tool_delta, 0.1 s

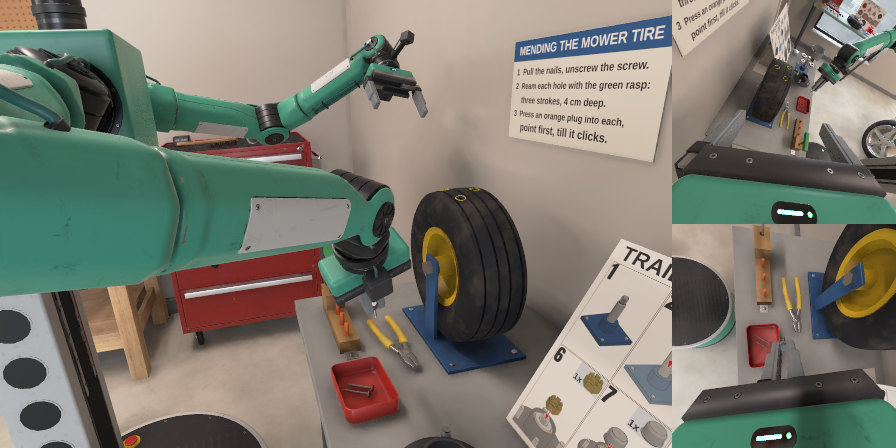R 36 309 536, 12 86 50, 91 -30 29, 9. L 141 59 959, 13 58 -80, -92 -23 -32, 110. Base. Camera 483, -2 32 95, 100 6 0

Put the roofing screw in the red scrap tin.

R474480532492502516491 L500500500500500500500 B500500500
